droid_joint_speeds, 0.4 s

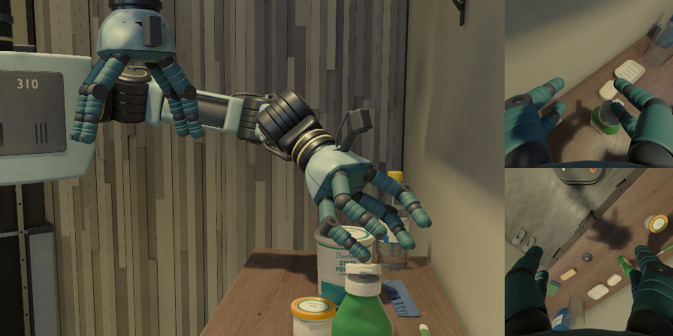R joints 117 -14 -99 40 -61 100 145, 498 87 339, 0 0 -100, 0 100 0, 112, tips 19 -66 131, 19 66 131, -19 66 131, -19 -66 131. L joints 70 55 -70 92 -141 51 -39, 692 306 220, 83 4 -56, 4 -100 0, 61, tips 19 39 131, 19 -39 131, -19 -39 131, -19 39 131. Torso joints 695. Camera 1068 -141 372, -82 56 -13, 56 83 0

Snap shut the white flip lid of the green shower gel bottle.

[-0.01, -0.02, 0.00, -0.05, 0.00, 0.01, -0.02, 0.00, 0.000, 0.000, 0.000, 0.000, 0.000, 0.000, 0.000, 0.000, 0.000, 0.000, 0.000, 0.000, -0.06, -0.04, -0.02, -0.06, -0.07, -0.07, 0.04, 0.46, 0.000, 0.000, 0.000, 0.000, 0.000, 0.000, 0.000, 0.000, 0.000, 0.000, 0.000, 0.000, 0.000]
